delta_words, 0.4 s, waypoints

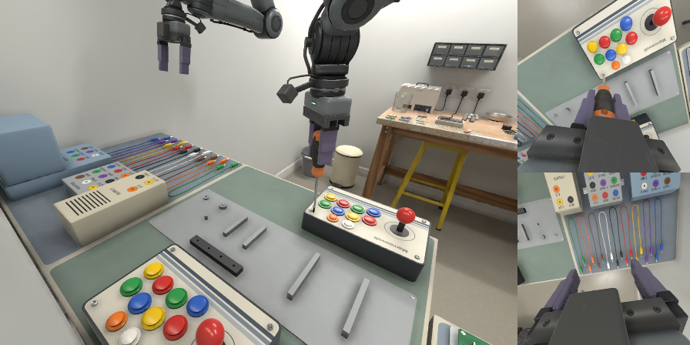R -262 75 798, -10 99 -14, -80 0 60, 94. L 137 198 455, 6 100 0, 25 -2 -97, 32. Base. Camera 400, 2 48 88, 100 -4 0

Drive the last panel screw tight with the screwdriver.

R right 0 L up 2 cw 46 close 9 B500500500
